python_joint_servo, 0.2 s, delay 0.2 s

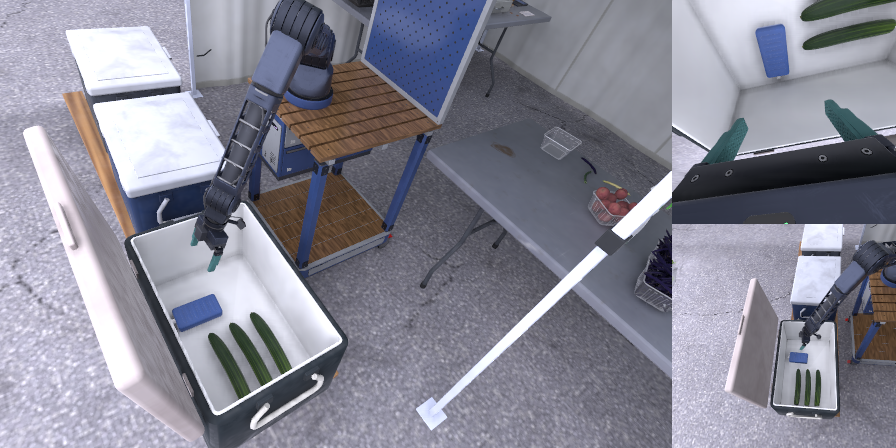R joints -49 58 -14 101 7 6 33, 774 363 378, 34 4 -94, -6 100 2, 108. Camera 1043 1151 1444, -50 -48 -72, -81 56 18
arm.servo_j([-0.853, 1.005, -0.252, 1.763, 0.115, 0.103, 0.582])
arm.gripper.move(0.108)

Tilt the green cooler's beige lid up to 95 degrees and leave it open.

arm.servo_j([-0.890, 1.262, -0.281, 1.626, 0.200, 0.032, 0.672])
